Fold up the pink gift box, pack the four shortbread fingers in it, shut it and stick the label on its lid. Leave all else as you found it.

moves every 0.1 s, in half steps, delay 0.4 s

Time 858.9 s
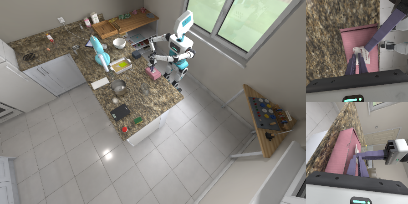C561 R504820576494530405467409473010e496798714 L500823564500600500578500563011e575759556

R497504501
hold
hold
hold
hold
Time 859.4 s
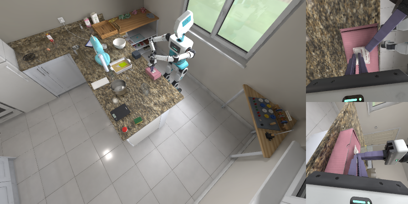C561 R504820576494530405467409474004e496798714 L500824564499600500578501563010e575758556

R495504497
hold
hold
hold
R499502511
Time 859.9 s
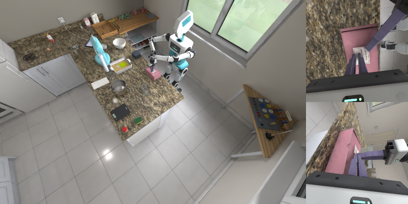C561 R504820576494530405467409474004e496798714 L500824564499600500578501563010e575758556

R500502522
R500502536e514500539
R502500544e520500548
R502498548e521494551
R500494549e521486551 L501512498
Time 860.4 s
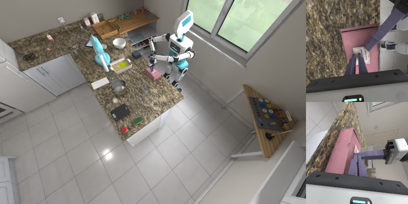C561 R504821578494530405467409474004e497798717 L500824564499600500578501563010e575758556

R490488546e519478550 L503500499
R484484541e514466543 L509490500
R490490524e507476526 L524488501
R496496507e503494508 L537494503
L527510500
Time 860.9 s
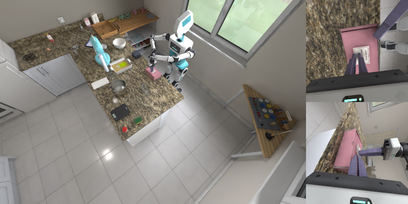C561 R504819590494530405467409474004e502795730 L500824564499600500578501563010e575758556

L509520500
L501518503
L499508502
L497498505
L493488510
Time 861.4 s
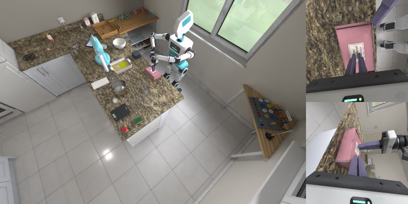C561 R502817594494530405467409474004e503792734 L506824564499600500578501563010e580757549

L482488522
L476496530e477498533
L484512523e485504521
L494520508e495506506
L498516499
